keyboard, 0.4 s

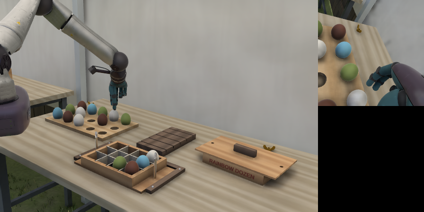R -182 425 1387, -1 100 -1, -14 1 99, 50, tips 15 14 125, 24 79 126, 6 80 125, -10 41 66, -21 39 59. Base. Camera 515, 1 29 96, 100 -3 0

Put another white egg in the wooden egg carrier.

> a1 f2 w3
